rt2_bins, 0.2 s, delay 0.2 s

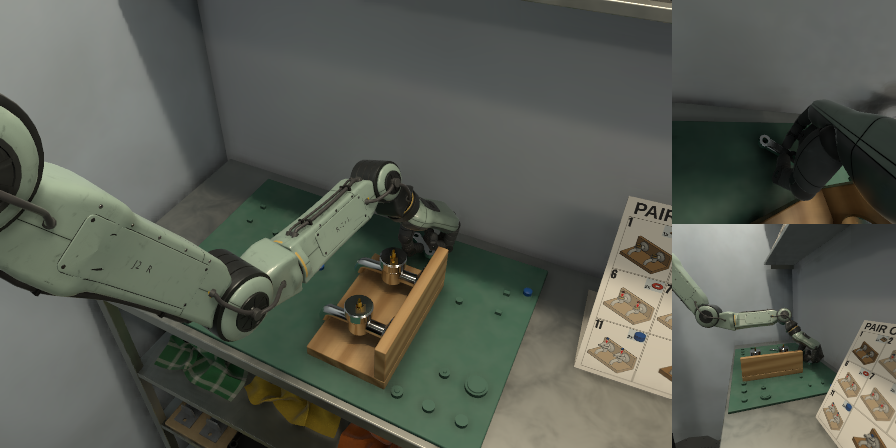R 751 -36 21, 0 0 -100, 87 -50 0, 2, tips 22 41 128, 24 71 131, 8 53 78, -13 49 70. Base. Camera 7 -443 841, 56 49 -66, 64 -77 -3

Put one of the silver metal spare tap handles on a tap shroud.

0 128 128 132 128 128 128 255 128 128 128 128 128 128 128 128 128 128 129 128 128 128 128
